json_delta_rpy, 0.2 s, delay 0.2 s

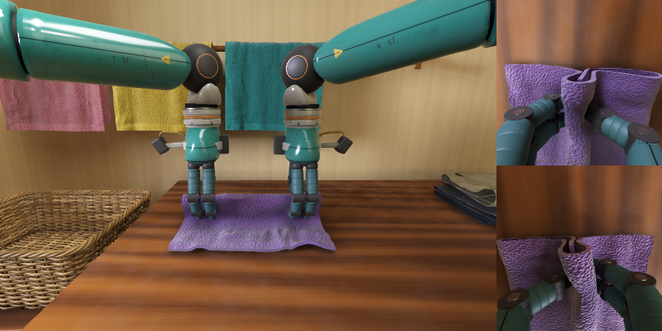R 582 -90 812, 3 -1 -100, -100 -2 -3, 4, tips 0 -10 142, 12 11 144, -12 11 145. L 578 75 813, 2 -1 -100, 100 1 2, 3, tips 0 10 142, 12 -10 145, -12 -11 146. Base. Head 0 12. Camera 191 0 975, 98 0 -21, 0 -100 0

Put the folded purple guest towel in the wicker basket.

{"right": {"position": {"x": 1.2, "y": 0.8, "z": 17.3}, "rotation": {"roll": 0.0, "pitch": -0.4, "yaw": 0.0}, "grip": 0.00, "thumb": {"thumb_x": 0.0, "thumb_y": 1.2, "thumb_z": -0.5}, "index": {"index_x": 0.0, "index_y": -1.4, "index_z": -0.1}, "middle": {"middle_x": 0.0, "middle_y": -1.5, "middle_z": -0.4}}, "left": {"position": {"x": 0.9, "y": -0.2, "z": 17.7}, "rotation": {"roll": 0.0, "pitch": -0.5, "yaw": 0.0}, "grip": 0.00}}
